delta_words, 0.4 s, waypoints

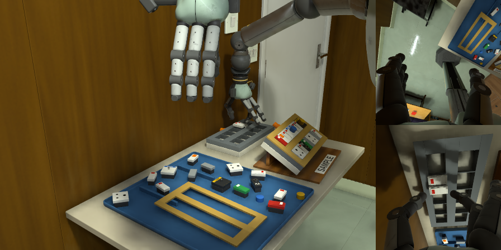R 196 515 1439, 0 100 -1, 77 0 -64, 48, tips 0 -34 145, 23 99 132, 0 32 146, -23 99 132. L 22 142 585, 0 100 0, 28 0 96, 126, tips 0 76 145, 23 -74 147, 0 -74 147, -23 -74 147. Base. Camera 598, -1 35 94, 100 2 0

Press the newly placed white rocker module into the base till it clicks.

R right 1 near 1 tipaway 1 tipleft 2 close 21t500512500i500503498m500488500r500503498 L right 1 tipaway 0 B500500500
